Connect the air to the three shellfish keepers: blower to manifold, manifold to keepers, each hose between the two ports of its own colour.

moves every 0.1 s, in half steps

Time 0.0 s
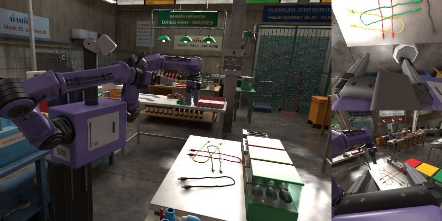C513 R497528497574517565567494426094e396535405 L539566578500600500450500413094e464514541

hold
Le494494510
Le486486528
Le480478546
Le478478550
hold
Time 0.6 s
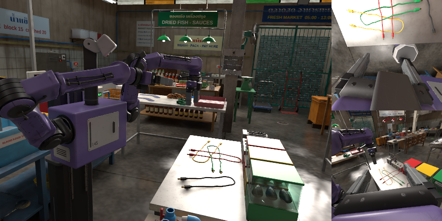C513 R497528497574517565567495426094e396535405 L540566578500600500450500413094e462512546

hold
hold
hold
hold
hold
B500500501
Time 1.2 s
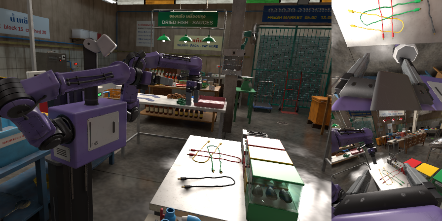C513 R497528497574517565567494426094e396535405 L539566578500600500450500413094e461511548

B500500505
B500500511
B500500519
B500500526
L500500504 B500500534
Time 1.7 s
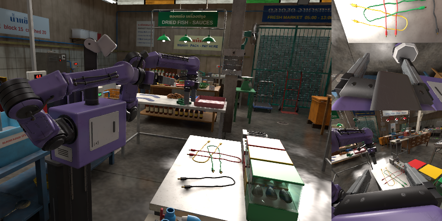C513 R499528503570517569571495430094e401535405 L536566585500600500455500411094e460511551

R500500502 B500500540
B500500546
L498500502 B500500552
R500500502 B500500558
B500500564
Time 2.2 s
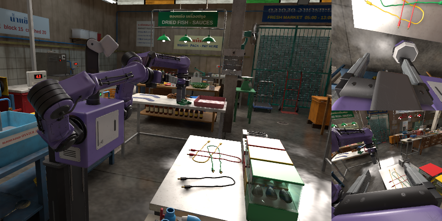C513 R501528520557517581582495443094e421535407 L523566608500600500471500404094e454511560

B500500569
B500500573
B500500577
B500500581
R498500502 L498500502 B500500584
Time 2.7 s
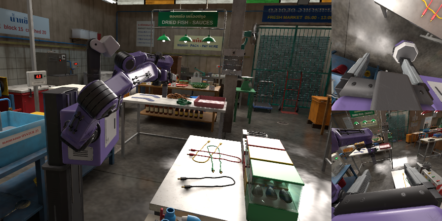C513 R499528546533517593594495467094e451534415 L497566637500600500498500400094e443511572

B500500587
B500500589
B500500591
B500500592
B500500592
